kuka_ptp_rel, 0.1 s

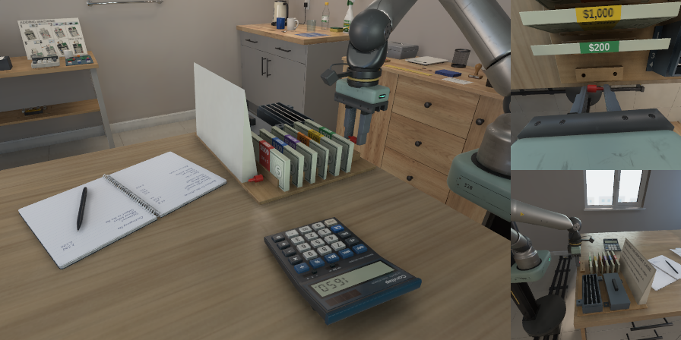R joints -92 -46 -90 121 -50 69 21, 410 -152 47, 0 1 -100, 7 -100 -1, 29. Torso joints 464. Base. Camera 913 376 350, -37 -79 -49, -90 44 -1

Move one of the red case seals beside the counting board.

PTP_REL {A1 -2.48, A2 0.11, A3 -0.28, A4 0.11, A5 0.20, A6 -0.53, A7 -0.04}
GRIP(0.0)
